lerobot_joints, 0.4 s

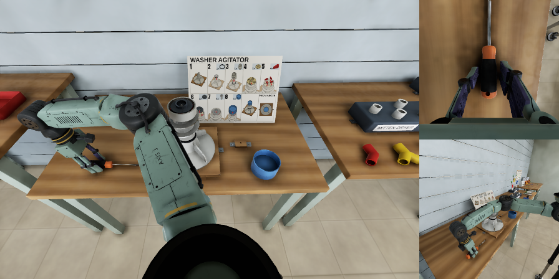R joints -21 95 -103 65 100 -94 -9, 609 454 25, -2 -25 -97, -100 -6 4, 44. Torso joints 601. Base. Head 2 49. Camera 234 2 608, 66 2 -75, 3 -100 0
{"j1.pos": -21.5, "j2.pos": 94.5, "j3.pos": -103.3, "j4.pos": 64.8, "j5.pos": 99.8, "j6.pos": -94.4, "j7.pos": -8.8, "grip.pos": 37, "t1.pos": 601.1, "forward.pos": 0.0, "left.pos": 0.0, "turn_left.pos": 0.0, "pan.pos": 1.8, "tilt.pos": 48.7}

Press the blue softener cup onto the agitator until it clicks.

{"j1.pos": -21.6, "j2.pos": 94.9, "j3.pos": -103.0, "j4.pos": 64.7, "j5.pos": 99.9, "j6.pos": -94.8, "j7.pos": -8.9, "grip.pos": 38, "t1.pos": 601.1, "forward.pos": 0.1, "left.pos": 0.2, "turn_left.pos": 0.0, "pan.pos": 1.9, "tilt.pos": 48.7}
